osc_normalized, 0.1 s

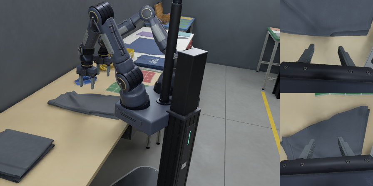R 465 26 984, 0 0 -100, -90 -43 0, 59. L 369 232 983, 0 0 -100, -91 -42 0, 61. Base. Camera -797 1130 1633, 59 -69 -42, -74 -67 8

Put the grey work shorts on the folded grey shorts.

[0.002, -0.001, -0.087, 0.000, 0.000, 0.000, -0.07, 0.003, -0.009, -0.084, 0.000, 0.000, 0.000, -0.06, 0.000, 0.000, 0.000]
